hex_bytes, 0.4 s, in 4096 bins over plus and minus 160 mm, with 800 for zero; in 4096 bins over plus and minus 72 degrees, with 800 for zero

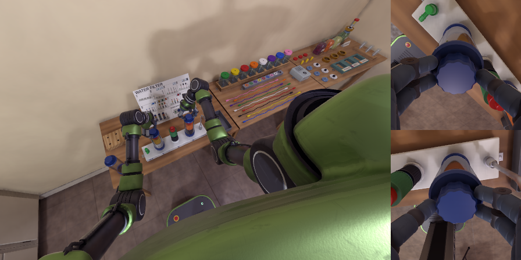R -42 758 534, 1 100 0, 92 -1 40, 41, tips 0 -30 145, 12 28 146, -12 28 146. L -252 757 428, 0 100 -2, 35 2 94, 41, tips 0 30 145, 12 -28 146, -12 -29 146. Base. Camera 1009, 0 87 50, 100 0 0

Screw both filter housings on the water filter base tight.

7FD7FD7FC80B7FE7B2AF680080080080080080080080080080580C7F87FE8027BCB048007F2803800800800800800800800800800
